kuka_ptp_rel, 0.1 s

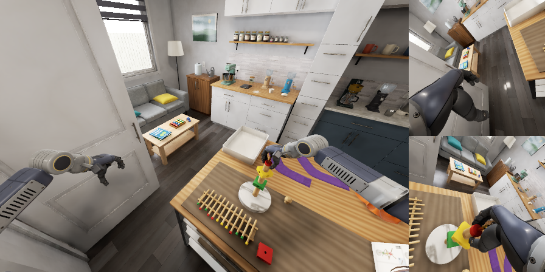R joints 65 80 -89 85 77 -53 4, 569 -312 1199, 0 0 -100, 95 30 0, 26, tips 14 24 125, 24 66 125, 7 64 126, -9 40 66, -21 39 60. L joints 84 74 -83 95 75 -60 -3, 496 400 1212, 2 3 -100, -98 20 -1, 74, tips 15 -2 124, 24 -91 125, 7 -91 126, -10 -40 66, -21 -39 60. Torso joints 836. Base. Head 0 37. Camera 121 0 1711, 79 0 -61, 0 -100 0

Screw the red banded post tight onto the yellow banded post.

R: PTP_REL {A1 -0.80, A2 -1.37, A3 1.11, A4 2.06, A5 -8.06, A6 -3.83, A7 11.81}
R: GRIP(22.5)
R: SET_thumb({thumb_x 0.4, thumb_y 5.0, thumb_z -1.0})
R: SET_middle({middle_x 0.4, middle_y -3.2, middle_z -0.9})
L: GRIP(73.9)
